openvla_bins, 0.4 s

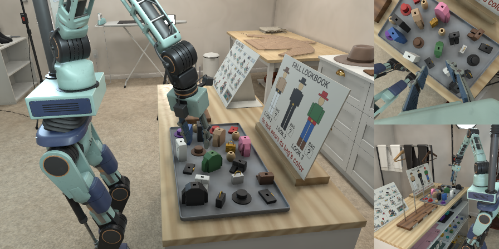R 30 44 877, 17 73 66, 84 23 -48, 58. Base. Camera 586, -2 -89 -45

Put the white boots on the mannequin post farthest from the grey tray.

138 185 118 145 79 95 107 128 128 128
